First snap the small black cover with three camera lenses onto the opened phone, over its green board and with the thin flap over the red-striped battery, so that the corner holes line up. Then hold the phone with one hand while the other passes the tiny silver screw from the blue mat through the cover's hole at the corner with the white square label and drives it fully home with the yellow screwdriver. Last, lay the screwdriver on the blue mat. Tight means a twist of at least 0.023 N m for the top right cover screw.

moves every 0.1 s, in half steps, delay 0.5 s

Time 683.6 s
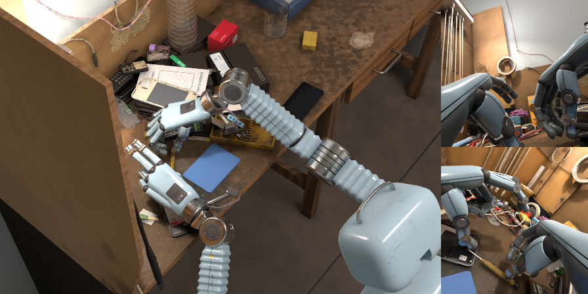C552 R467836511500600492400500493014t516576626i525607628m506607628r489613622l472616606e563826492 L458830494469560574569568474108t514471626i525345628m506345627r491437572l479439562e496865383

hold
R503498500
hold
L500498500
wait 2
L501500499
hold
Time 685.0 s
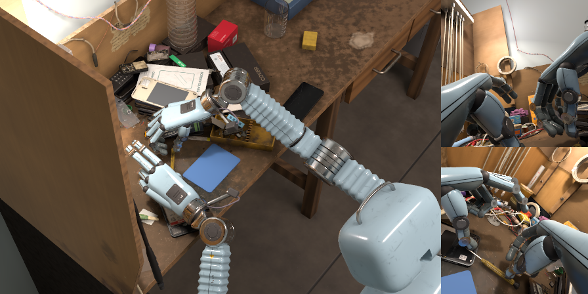C552 R467836511500600492400500493014t516576626i525607628m506607628r489613622l472616606e563826492 L458830493469560574569568474108t514471626i525345628m506345627r491437572l479439562e496866383

hold
hold
L501502499
hold
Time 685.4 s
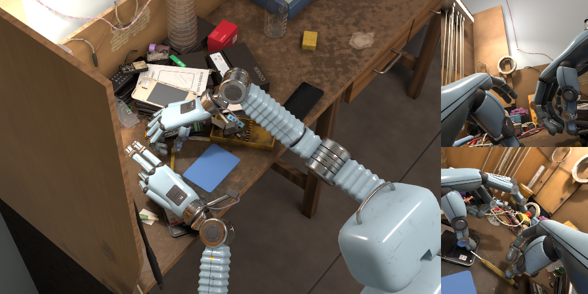C552 R467836511500600492400500493014t516576626i525607628m506607628r489613622l472616606e563826492 L458831493469560574569568474108t514471626i525345628m506345627r491437572l479439562e497866383

L500500500
hold
hold
hold
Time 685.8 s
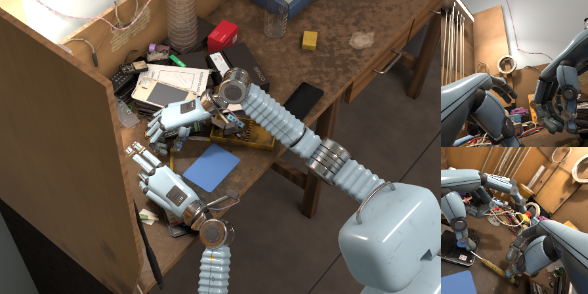C552 R467836511500600492400500493014t516576626i525607628m506607628r489613622l472616606e563826492 L458831493469560574569568474108t514471626i525345628m506345627r491437572l479439562e497866382

hold
Ri499509500m500507500r500510501l501508499
hold
Ri499508500m500507500r500510501
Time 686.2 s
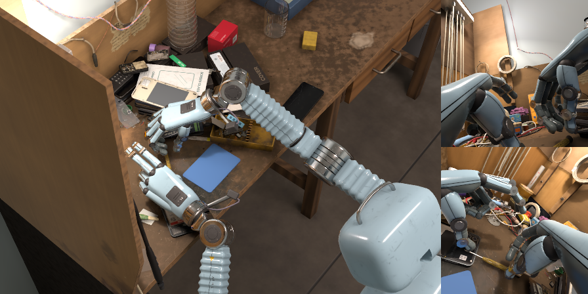C552 R467836511500600492400500493014t516576626i525607628m506607628r489613622l472616606e563826492 L458831493469560574569568474108t514471626i525345628m506345627r491437572l479439562e497866382

Ri500506499m500507499r500509499l500504500
Ri501504500r500508499l500503500
Rl500503500
Rt500498501l500503500
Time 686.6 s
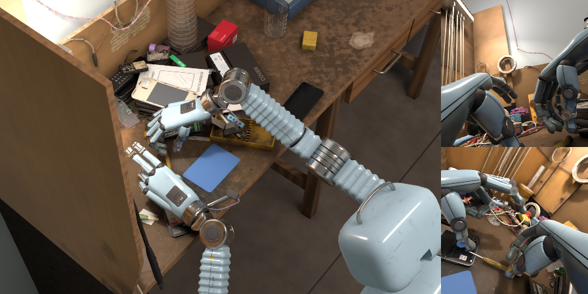C552 R467836511500600492400500493018t516576626i525611628m506610628r489617623l472620606e563826492 L458831493469560574569568474108t514471626i525345628m506345627r491437572l479439562e497866382

Rt499497501
Rt499496501l500503501
Rt499495501
Rt499495501l500503500
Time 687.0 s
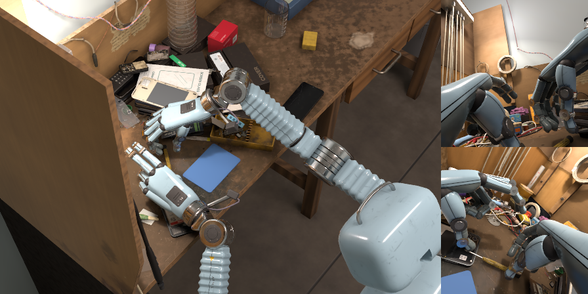C552 R467836511500600492400500493026t516576627i525619627m506618627r488629623l473626605e563826492 L458831493469560574569568474108t514471626i525345628m506345627r491437572l479439562e497866382

Rt499495501l500503500
Rt499495501
R500500500
hold
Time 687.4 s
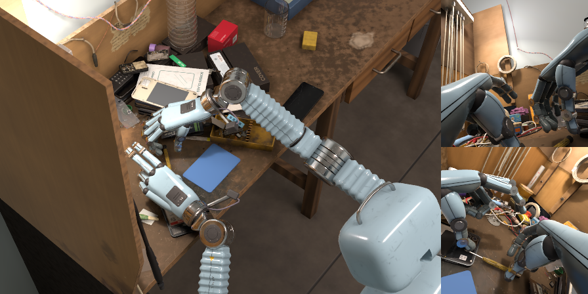C552 R467836511500600492400500493030t515573628i525619628m506619627r488630622l473629606e563826492 L458831493469560574569568474108t514471626i525345628m506345627r491437572l479439562e497866382

R499502499
R499504499503500500500
R499504499
R499504499503498500500
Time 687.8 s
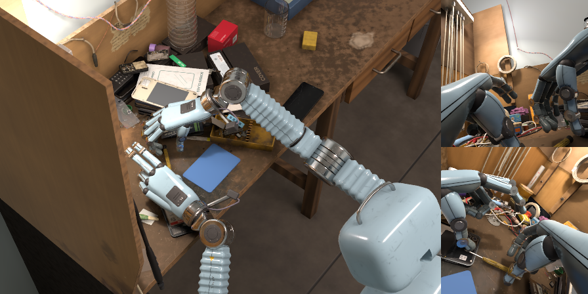C552 R467836511500600492400500493036t514567629i525619628m506619627r488630622l473632606e563826492 L458831493469560574569568474108t514471626i525345628m506345627r491437572l479439562e497866382

R499504499
R501504499
R501502499501500501500
R500502500
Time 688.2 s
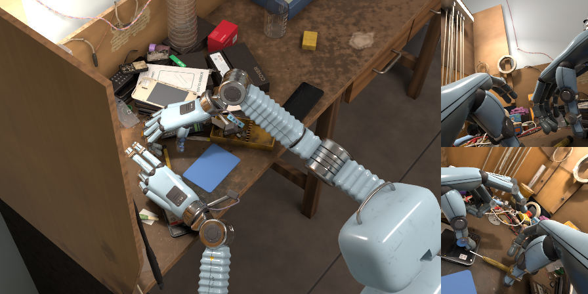C552 R467837511500600493400500493037t514566629i525619628m506619627r488630622l473633606e563826492 L458831493469560574569568474108t514471626i525345628m506345627r491437572l479439562e497866382

hold
hold
hold
R500500500
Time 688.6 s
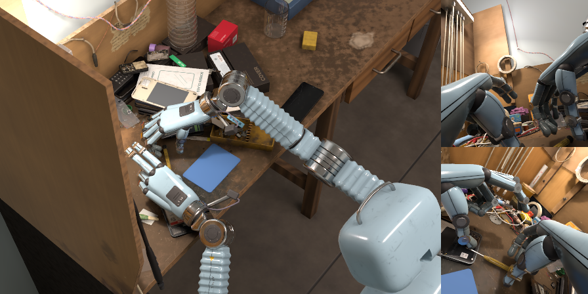C552 R467838511500600494400500492037t514566629i525619628m506619627r488630622l473633606e563827492 L458831493469560574569568474108t514471626i525345628m506345627r491437572l479439562e497866382

R500504500
R501508499
R501510499
R500510500
R500510500
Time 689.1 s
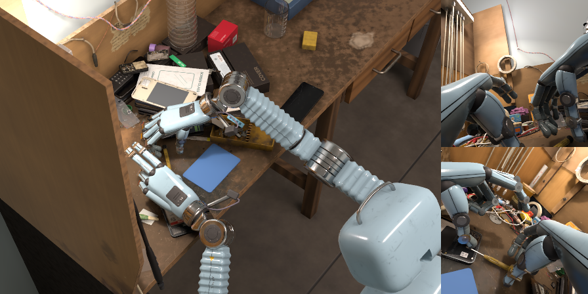C552 R467838511500600495400500492037t514566629i525619628m506619627r488630622l473633606e563828492 L458831493469560574569568474108t514471626i525345628m506345627r491437572l479439562e497866382

R500508500501500499500
R501504499
R501502499
hold
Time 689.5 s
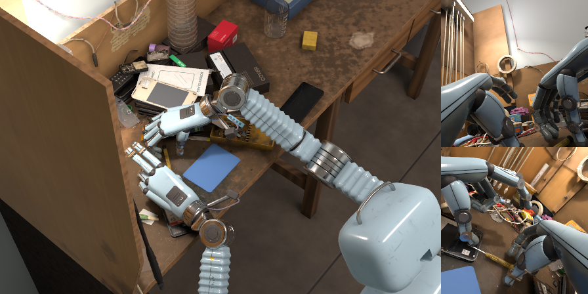C552 R467840511500600495400500492037t514566629i525619628m506619627r488630622l473633606e564829492 L458831493469560574569568474108t514471626i525345628m506345627r491437572l479439562e497866382

hold
R500500500
hold
hold
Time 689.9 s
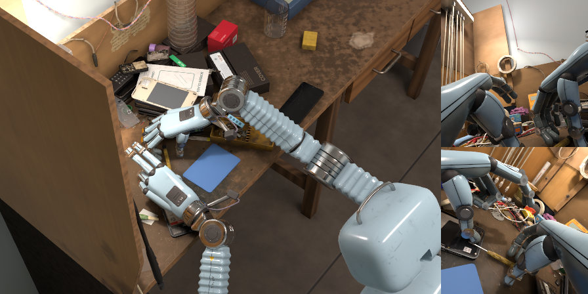C552 R467842511500600495400500492037t514566629i525619628m506619627r488630622l473633606e564830492 L458831493469560574569568474108t514471626i525345628m506345627r491437572l479439562e497866382

Ri500492500m501493501
Ri501491500
Ri500491500m501493501
Ri500492500m500493500
Ri499492500m500493500
Rm499493500
Rm500495500
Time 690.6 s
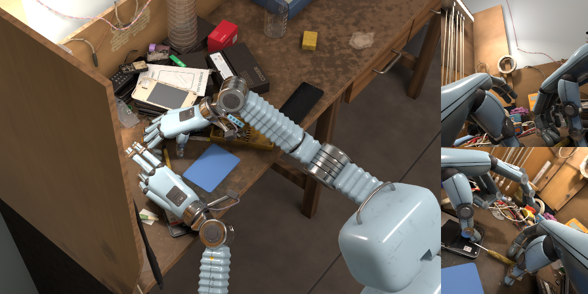C552 R467842511501600495400500492036t514566629i525618628m506618627r488630622l473633606e564830492 L458831493469560574569568474108t514471626i525345628m506345627r491437572l479439562e497866382

hold
hold
hold
hold
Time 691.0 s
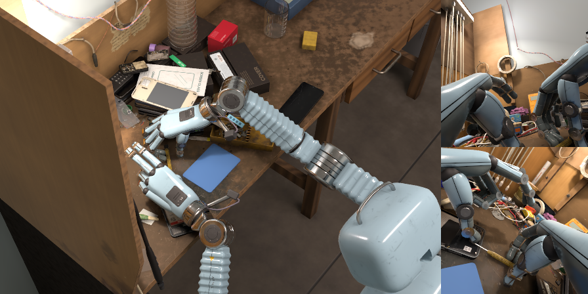C552 R467842511501600495400500492025t514566629i525606628m507608628r488630622l473633606e564830492 L458831493469560574569568474108t514471626i525345628m506345627r491437572l479439562e497866382

hold
hold
L503502500
hold
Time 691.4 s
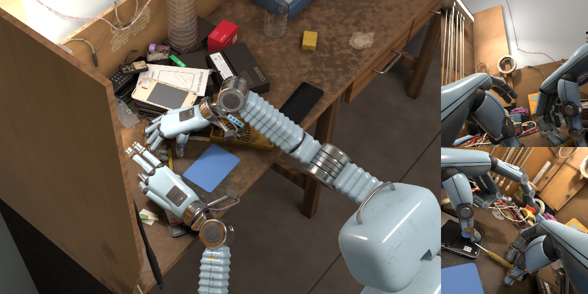C552 R467842511501600495400500492021t514566629i525603628m507603628r488630622l473633606e564830492 L458831493469560574569568474108t514471626i525345628m506345627r491437572l479439562e497866382

hold
hold
hold
L500498500
L501494499
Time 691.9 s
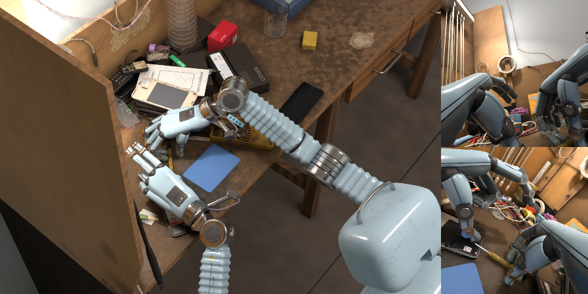C552 R467842511501600495400500492021t514565629i525603628m507603628r488630622l473633606e564830492 L458831493469560574569568474108t514470626i525345628m506345627r491437572l479439562e497866382

L503486497
L502480493501502501500
L497486480501510501500
L495494469500518500500
L492500457500526500500e470478418
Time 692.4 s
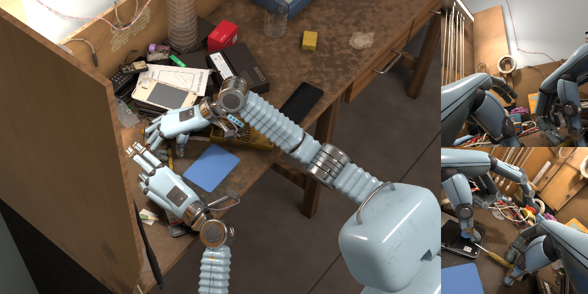C552 R466842511501600495400500492021t514565629i525603628m507603628r488630622l473633606e564830492 L458831493469560574569568474108t514470626i525345628m506345627r491437572l479439562e497866382

L494504453500528500500e472472405
R497500497503498500500 L495508460500524500500
R496500499503496500500 L496508473500518500500
R494500500503496500500 L497510486
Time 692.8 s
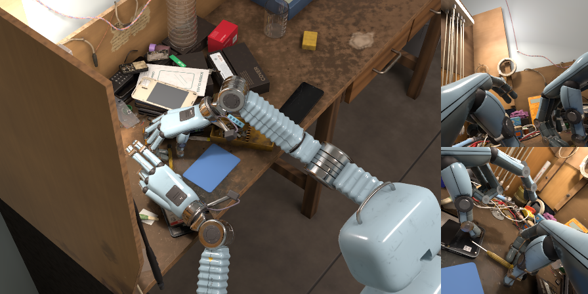C552 R467842511500600495400500493021t514565629i525603628m507603628r488630622l473633606e564830492 L458829491471559575568568472108t514471626i525345628m506345627r491437572l479439562e495865380

R496500499504496499500 L500508494
R496500499504496499500 L501508499
R496498499t500497501 L500506500
R496500499503498500500t500498500
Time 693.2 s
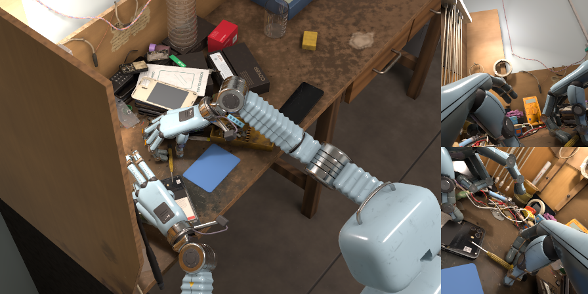C552 R466842511500600496400500492021t514565629i525603628m507603628r488630622l473633606e564830492 L457830482485560579561568460108t514471626i525345628m506345627r491437572l479439562e490860362

R497500500t500501500 L500506500500500500500
Rt501507499
Rt501506499 L500506503
Rt501506499
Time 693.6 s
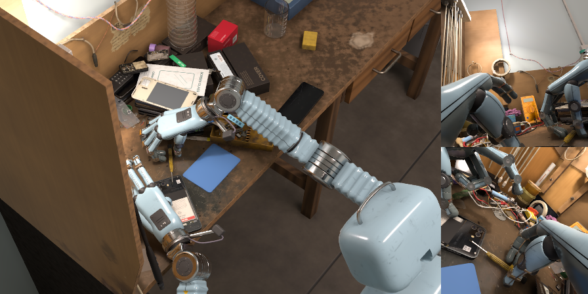C552 R465843511501600499401501489021t514565629i525603628m507603628r488630622l473633606e562828491 L457831480489560579560568457108t514471626i525345628m506345627r491437572l479439562e490860359

hold
Rt500499500
Ri500498500m500499500
Ri500494500m500494500
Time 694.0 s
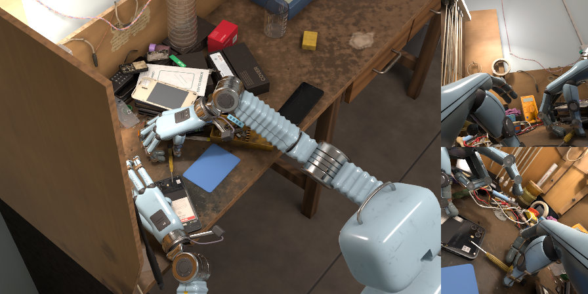C552 R464842511502600500401502488021t514566629i525603628m507603628r488630622l473633606e562827491 L457831480489560580560568457108t515470626i525345628m506345627r491437572l479439562e490860358

Rt500497501
hold
Rt500499500
Rt500503500
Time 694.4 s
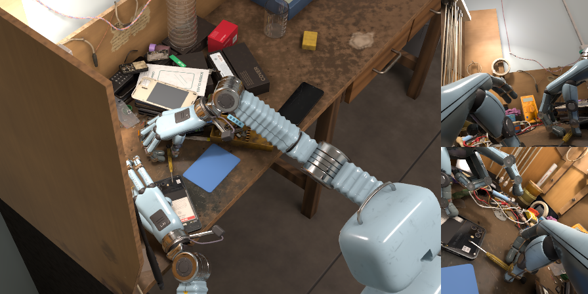C552 R464842511501600500401501488016t515571628i525603628m507603628r488630622l473633606e562827491 L457832480489560579560568457108t515470626i525345628m506345627r491437572l479439562e490860358

hold
Rt500501500
Rt500504499
Rt500502500
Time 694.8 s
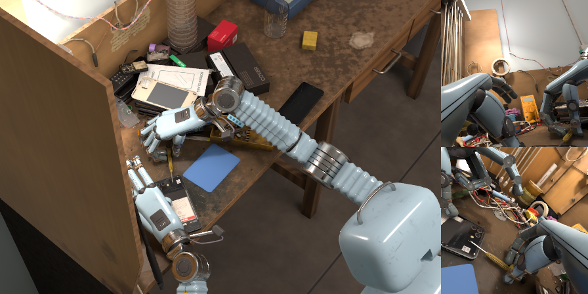C552 R464842511501600500401501488013t515568629i525597628m507598628r488630622l473633606e562827491 L457832480489560579560568457108t515470626i525345628m506345627r491437572l479439562e490860358

Rt500501500
Rt500498501
hold
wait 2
R500502500
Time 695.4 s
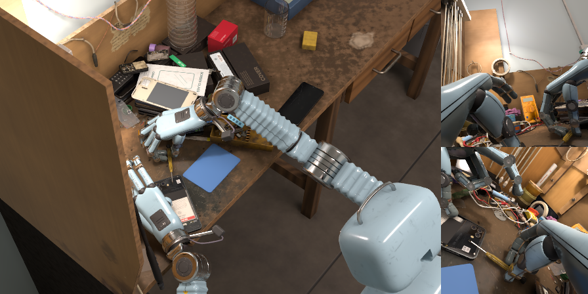C552 R464842511501600500401501488009t515572628i525597628m507597628r488630622l473633606e562827491 L457832480489560579560568457108t515470626i525345628m506345627r491437572l479439562e490860358

hold
Rt500498501
R500504500t499495501
Rt499494501
Rt500501500
Rt501505499
Rt501505499
Rt499494501
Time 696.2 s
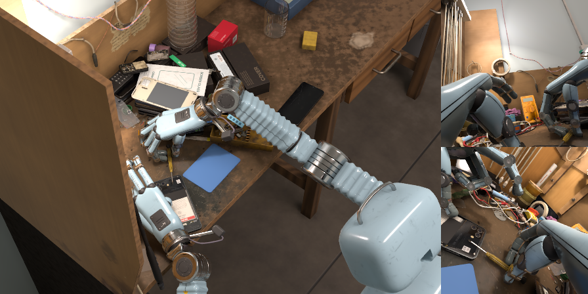C552 R464842511501600500401501488011t515569629i525597628m507597628r488630622l473633606e562827491 L457832480489560579560568457108t515470626i525345628m506345627r491437572l479439562e490860358

Rt498494501
hold
R501504501t498494501
Rt499494501
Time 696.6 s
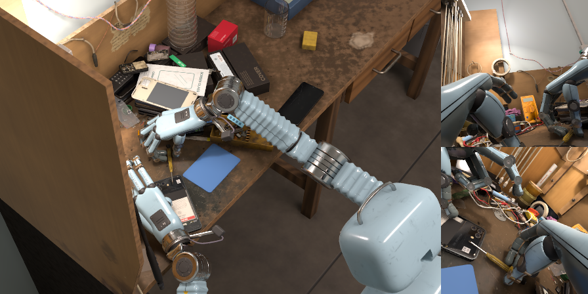C552 R464842511502600500401502488013t515568629i525597628m507597628r488630622l473633606e562827491 L457832480489560579560568457108t515470626i525345628m506345627r491437572l479439562e490860358

Rt499494501
Rt500494501
Rt501494501
Rt502498501
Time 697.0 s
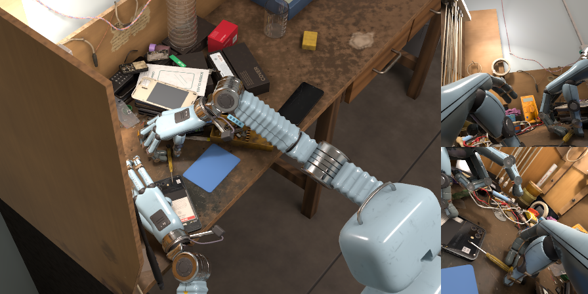C552 R464842511501600500401501488015t513566629i525597628m507597628r488630622l473633606e561827491 L457832480489560580560568457108t515469626i525345628m506345627r491437572l479439562e490860358

Rt502500500
Rt502505500
Rt501501500
Rt499498500
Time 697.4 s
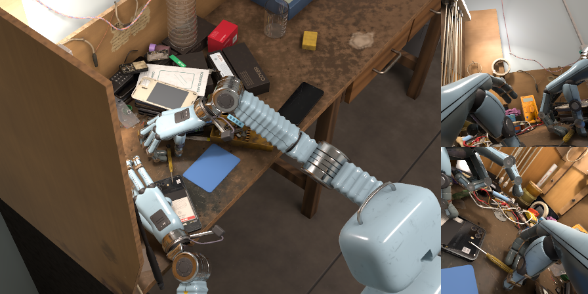C552 R464842511501600500401501488021t513560630i525597628m507597628r488630622l473633606e561827491 L457832480489560580560568457108t515470626i525345628m506345627r491437572l479439562e490860358

Rt497494500
Rt496494500
R501502501t496494500
R501500501t497495500
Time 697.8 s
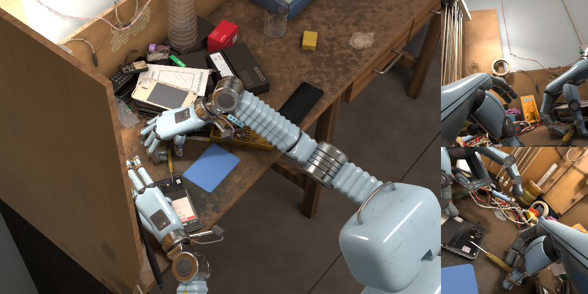C552 R464842511502600500401502488021t514560630i525597628m507597628r488630622l473633606e562827491 L457832480489560579560568457108t515469626i525345628m506345627r491437572l479439562e490860358

Rt499499500
R500498500t503506500
Rt506512500
Rt506512500
Rt503510499
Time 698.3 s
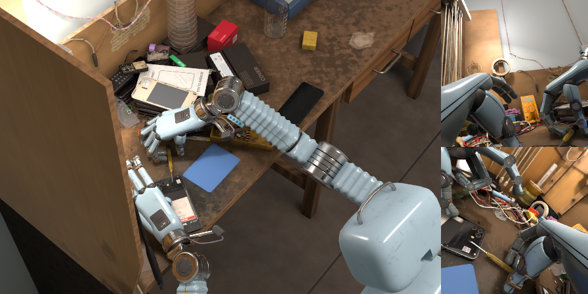C552 R464842511502600500401502488026t510554630i525597628m507597628r488630622l473633606e562827491 L457832480489560579560568457108t515470626i525345628m506345627r491437572l479439562e490860358

Rt501511498
hold
Rt501511497
hold
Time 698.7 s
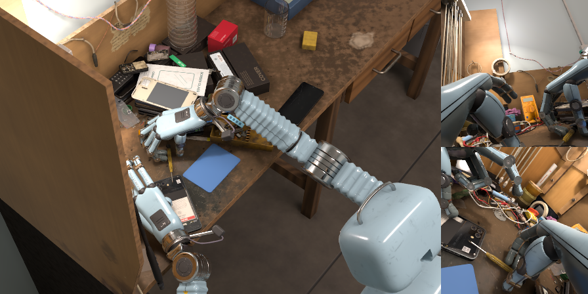C552 R464842511502600500401502488020t514561630i525597628m507597628r488630622l473633606e562827491 L457832480489560579560568457108t515470626i525345628m506345627r491437572l479439562e490860358

Rt500504499
Rt498496501m499500499
Rt498496501i500500499
Rt498495501m499499498
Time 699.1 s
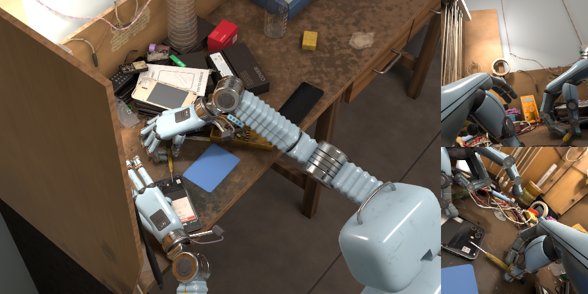C552 R464842511501600500401501488008t516572628i525597628m507597628r488630622l473633606e562827491 L457832480489560579560568457108t515470626i525345628m506345627r491437572l479439562e490860358

Rt499500500m500499500
Rt501504499m500500501
Rt502505499
Rt502505499i500500501
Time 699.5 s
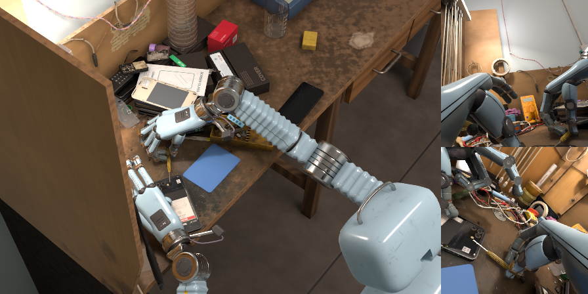C552 R464842511501600500401501488006t515575627i525597628m506597627r488630622l473633606e562827491 L457832480489560579560568457108t515469626i525345628m506345627r491437572l479439562e490860359

Rt501501500m501500500
Rt500499500
Ri499498500m501500499
hold
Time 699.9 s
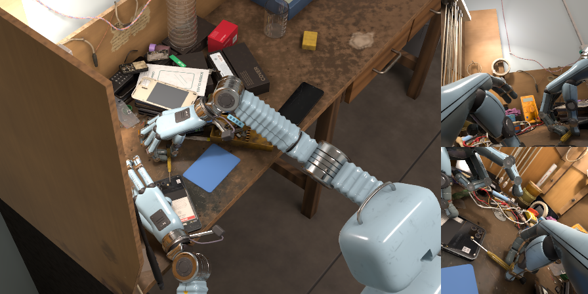C552 R464842511501600500401501488006t515575627i525597627m506597627r488630622l473633606e562827491 L457832480489560580560568457108t515469626i525345628m506345627r491437572l479439562e490860359

Rt500494501i499498499
hold
Rt500496501i501499499
Rt500503500i501501500m499500501
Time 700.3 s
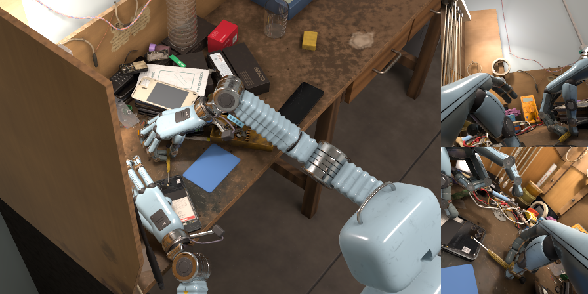C552 R464842511501600500401501488005t516576627i525598628m507597628r488630622l473633606e562827491 L457832481489560580560568457108t515469626i525345628m506345627r491437572l479439562e490860359

Rt500506499
Rt500507498
Rt501506499
R501500501499498501500t500502499
